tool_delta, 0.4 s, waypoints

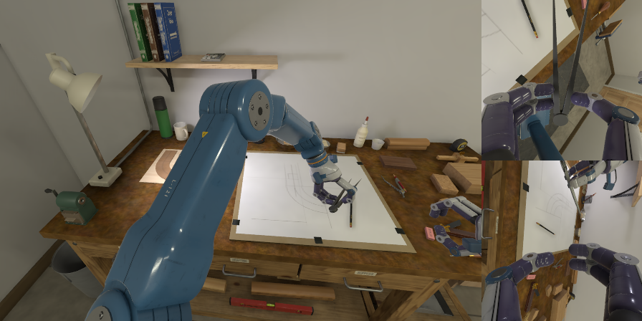R 460 427 342, -21 53 82, -11 -85 51, 20, tips 0 -19 129, 12 17 130, -12 17 130. L 296 497 466, 49 81 -32, 55 -58 -61, 22, tips 0 21 129, 12 -18 130, -12 -18 130. Camera 1601, -1 58 81, 100 2 0

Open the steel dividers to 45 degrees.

R500512510495509474501t500500500i500501500m500501500 L509595531506492518486t500498499i500503499m500502499
